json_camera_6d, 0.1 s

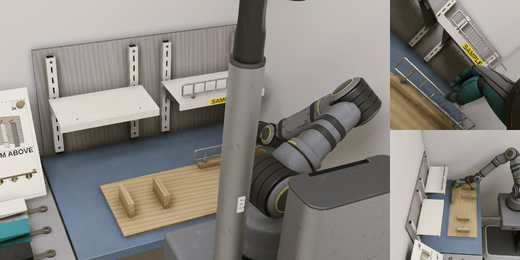R 120 21 1675, -25 49 84, -33 -85 40, 13, tips 13 27 105, 18 52 105, 4 53 105. Base. Camera 1775, 4 -85 -53
{"arm": {"position": [0.120, 0.021, 1.675], "rotation": [-0.908, 0.179, -0.378, -0.334, -0.855, 0.398], "gripper": 0.013, "thumb": [0.013, 0.027, 0.105], "index": [0.018, 0.052, 0.105], "middle": [0.004, 0.053, 0.105]}, "base": [0.000, 0.000, 0.000]}

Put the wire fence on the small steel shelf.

{"arm": {"position": [0.114, 0.033, 1.696], "rotation": [-0.911, 0.181, -0.372, -0.332, -0.856, 0.397], "gripper": 0.013, "thumb": [0.013, 0.027, 0.105], "index": [0.017, 0.052, 0.106], "middle": [0.004, 0.053, 0.106]}, "base": [0.000, 0.000, 0.000]}
